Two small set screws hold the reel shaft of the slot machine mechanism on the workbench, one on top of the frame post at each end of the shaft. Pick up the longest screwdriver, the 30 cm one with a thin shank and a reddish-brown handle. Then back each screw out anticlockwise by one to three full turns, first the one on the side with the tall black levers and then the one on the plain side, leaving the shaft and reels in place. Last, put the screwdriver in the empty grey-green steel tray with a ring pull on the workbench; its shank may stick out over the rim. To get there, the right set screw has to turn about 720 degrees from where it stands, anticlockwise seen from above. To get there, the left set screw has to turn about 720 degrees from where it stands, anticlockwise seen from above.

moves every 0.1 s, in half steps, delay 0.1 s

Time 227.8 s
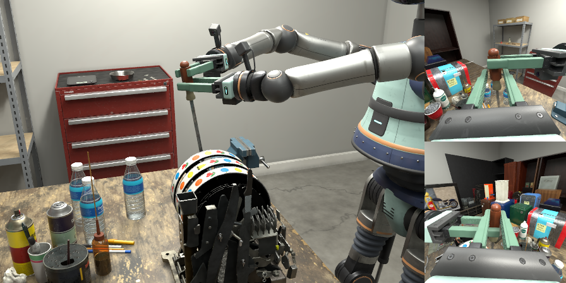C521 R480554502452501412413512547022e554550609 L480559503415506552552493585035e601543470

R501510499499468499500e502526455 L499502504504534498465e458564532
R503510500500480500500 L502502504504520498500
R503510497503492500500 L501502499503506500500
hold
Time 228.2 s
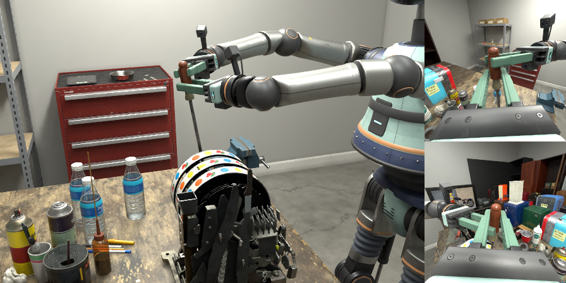C521 R479554502471498404405514529022e555552601 L480560505428506569569490572022e593553475

R501510499503500500513
R500508500 L499500499
R500506500503502500500 L499502499500496500500
R496494502503514500500 L497502497499484501500e523480470
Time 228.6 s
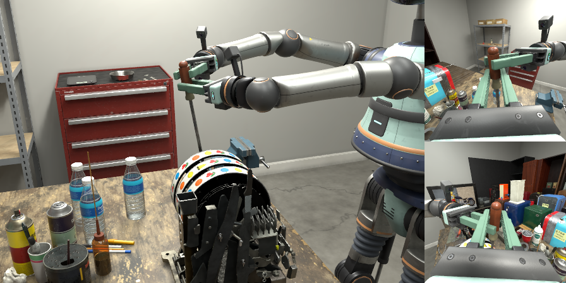C521 R480556502471499404405513528031e555553601 L480560504428505570569490572022e593554475

R497494500503526500500 L500504497496472502500
R499494501503532500500 L501504499493468502500
R500500500506532500500 L501506499494468500500
R499502499506528500500 L500506497496470499500
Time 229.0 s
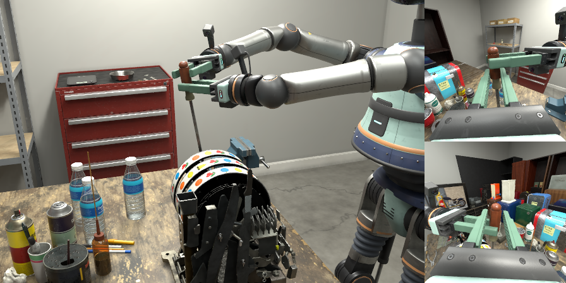C521 R479554502456501410411513544035e555549607 L480560504417505556555493583022e600548468

R499504499506526500500e479568516 L500506497496472499500
R494500503506526500500 L499504499497474500500
R495496506503526500500 L500504500497476500500
R497498503501522499500 L501502496497478500500
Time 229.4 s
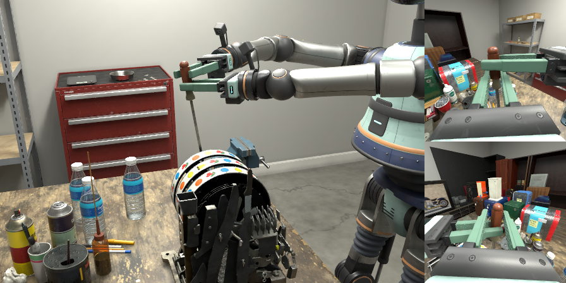C521 R479555502439505421422511561035e552559611 L480561503407507537536496593022e603553461

R496498502500514500500 L500500492500484500500
hold
R500500500
hold
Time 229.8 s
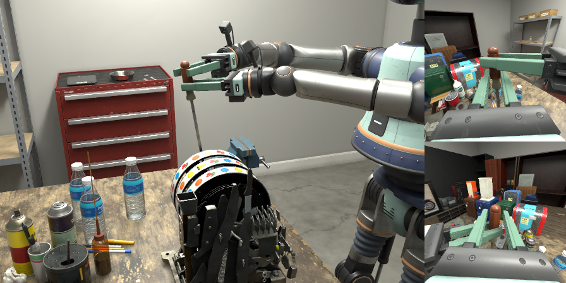C521 R479555503431505428429510569035e551564609 L480561502404508526525497597022e603562459

R500502500500500500465
hold
R500500500 L500502500
hold
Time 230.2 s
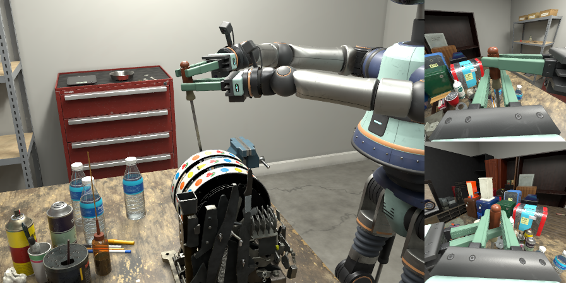C521 R479555503431505428429510569023e551564609 L480561502404508526526497597022e603562459

L500502500500500500513
R500502500 L499500499
R500504500500498500500 L500500500500504500500
R501504499500490500500 L500498503501512499500
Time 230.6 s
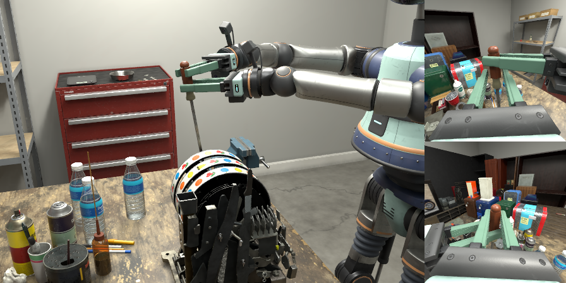C521 R479555503431505428429510569022e551564609 L480561502404508526526497597035e603562459

R503506497499482499500 L499504507503518497500
R503508497497480500500 L499500504503520500500
R503508497497480500500 L499498499503520500500
R501510496499480499500 L500494494504520498500
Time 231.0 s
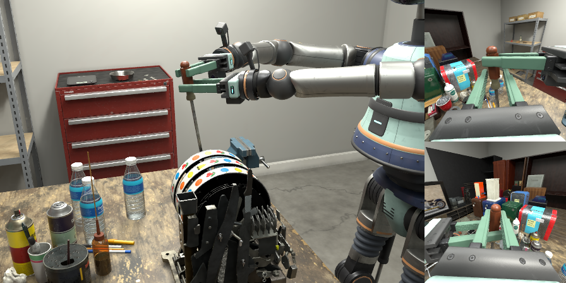C521 R479555503440503420421511560022e551562611 L480561503408507539538495592035e603552461

R500512497499480499500 L500496497504520498500
R500510500499476499500e519442477 L499500501504524498500
R500510500499470499500 L497500503504532498500e472522526
R500508500499466499500 L497500506504536498500
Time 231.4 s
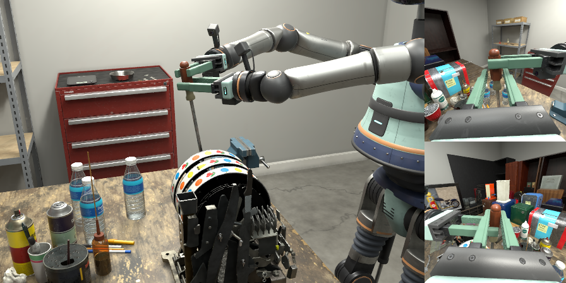C521 R479554502454501411412513546022e554550609 L480559503416506554554493584035e601544469

R503508497497468500500 L500504503504532498465
R506508497500480500500 L502502504503520500500
R506508497501492501500 L501500501
hold
